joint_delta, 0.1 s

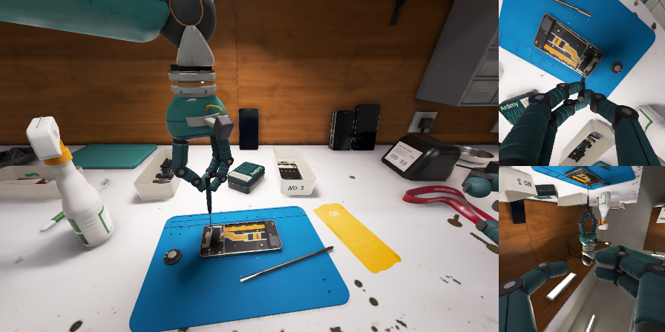R joints -15 49 3 120 -40 44 -5, 338 -223 932, 50 87 0, -87 50 -1, 33, tips 0 -26 130, 12 25 131, -12 24 131. L joints 87 41 -75 93 -98 83 -165, 475 73 866, 1 0 -100, -58 82 0, 0, tips 0 9 145, 12 -7 147, -12 2 144. Torso joints 470. Base. Head -1 29. Camera 199 -1 1047, 88 -1 -48, -1 -100 0

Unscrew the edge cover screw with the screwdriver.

R500500500500500500500501t500500500i500500500m500500500 L498499499499498498500500t500489495i500517492m500504498 B500500500 E500499
